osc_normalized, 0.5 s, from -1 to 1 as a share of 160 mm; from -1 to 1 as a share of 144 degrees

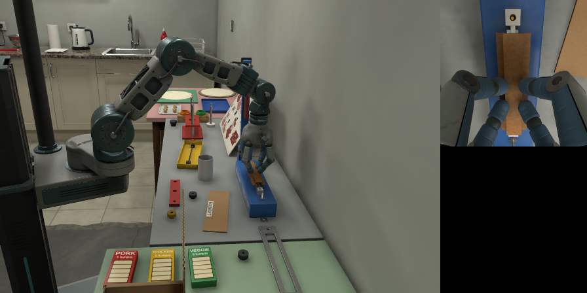R 555 -218 100, 0 0 -100, -40 91 0, 25, tips 0 -22 157, 22 0 158, 0 22 158, -22 0 158. Base. Camera -41 -1092 608, 43 82 -39, 89 -45 3

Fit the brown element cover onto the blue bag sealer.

[0.003, 0.003, -0.020, 0.000, 0.000, -0.002, 0.87, 0.000, 0.000, 0.000, 0.000, 0.000, 0.000, 0.000, 0.000, 0.000, 0.000, 0.000, 0.000, 0.000, 0.000, 0.000]
